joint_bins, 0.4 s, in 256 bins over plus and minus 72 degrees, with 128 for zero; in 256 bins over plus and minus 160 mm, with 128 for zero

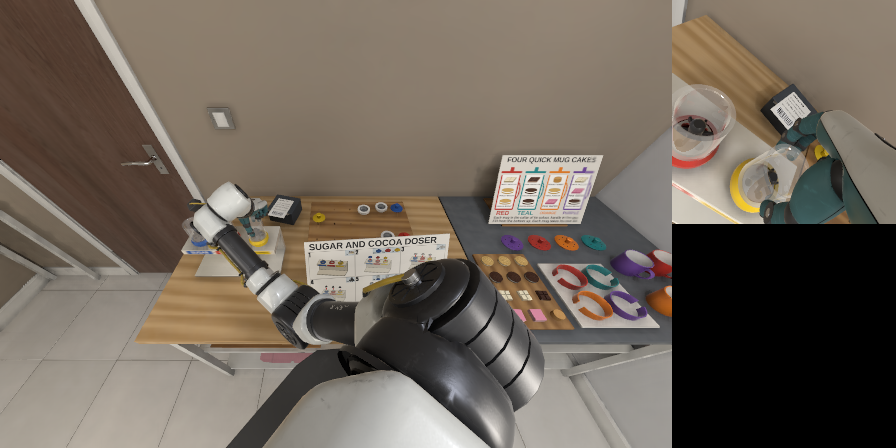R joints 33 -5 82 -30 -88 41, 576 -262 214, 0 1 -100, 70 -71 -1, 51, tips 15 13 124, 24 80 125, 7 80 125, -10 41 57, -21 41 52. Torso joints 455. Base. Head -49 47. Camera 44 -63 757, 45 -51 -73, -75 -66 0

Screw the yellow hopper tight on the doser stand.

144 125 95 112 107 188 98 127 113 130 129 135 129 128 135 129 129 127 128 128 127 129 128 128 128 128 128 128
